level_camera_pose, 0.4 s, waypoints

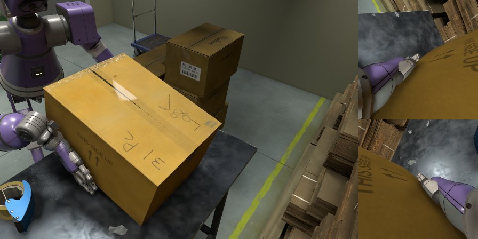R -215 692 664, 81 35 47, 8 72 -68, 27, tips 55 104 74, 26 139 103, 5 153 102, -18 145 97. L -87 690 839, -15 34 -93, -69 -71 -15, 30, tips 55 -104 74, 27 -144 97, 4 -154 102, -17 -145 98. Camera 788, 4 61 79, 100 -7 0
R446673416581535547508572432027t500500500i500500500m500500500r500500500 L478673460485534407431429485030t500500500i500500500m500500500r500500500

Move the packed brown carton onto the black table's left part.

R448672420576548544490575435028i501505494 L476672458488547413438428470030
